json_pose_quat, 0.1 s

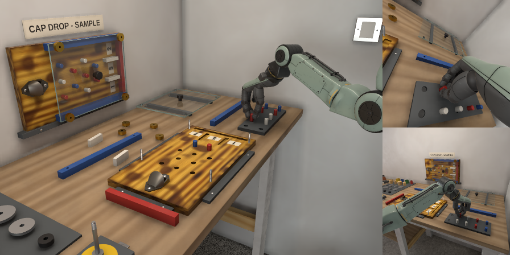R 610 107 43, 0 0 -100, 97 23 0, 6, tips 20 42 149, 31 67 150, 8 67 150, -14 48 79. Base. Camera -375 684 455, 87 -30 -39, -32 -95 0
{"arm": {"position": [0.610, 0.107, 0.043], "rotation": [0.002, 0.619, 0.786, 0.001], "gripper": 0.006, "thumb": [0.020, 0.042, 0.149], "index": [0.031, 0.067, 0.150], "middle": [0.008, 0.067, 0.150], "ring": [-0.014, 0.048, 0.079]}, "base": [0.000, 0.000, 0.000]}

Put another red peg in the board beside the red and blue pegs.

{"arm": {"position": [0.606, 0.114, 0.073], "gripper": 0.000, "thumb": [0.021, 0.054, 0.145], "index": [0.030, 0.062, 0.148], "middle": [0.008, 0.063, 0.147], "ring": [-0.014, 0.048, 0.076]}}
